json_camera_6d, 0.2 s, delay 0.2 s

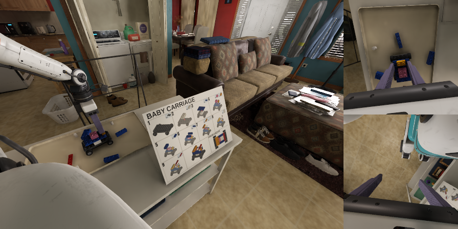R 250 224 110, 0 79 62, -82 -36 45, 128. L -358 66 616, 1 79 61, 63 47 -62, 45. Base. Head 35 38. Camera 529, 0 -79 -62
{"right": {"position": [0.250, 0.224, 0.110], "rotation": [-0.574, 0.504, -0.645, -0.819, -0.355, 0.451], "gripper": 0.128}, "left": {"position": [-0.358, 0.066, 0.616], "rotation": [0.775, -0.392, 0.495, 0.632, 0.470, -0.617], "gripper": 0.045}, "base": [0.000, 0.000, 0.000], "head": [0.611, 0.663]}

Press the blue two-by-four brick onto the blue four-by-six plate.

{"right": {"position": [0.250, 0.224, 0.110], "rotation": [-0.574, 0.504, -0.645, -0.819, -0.355, 0.451], "gripper": 0.128}, "left": {"position": [-0.427, 0.041, 0.621], "rotation": [0.888, -0.284, 0.363, 0.461, 0.546, -0.700], "gripper": 0.079}, "base": [0.000, 0.000, 0.000], "head": [0.610, 0.663]}
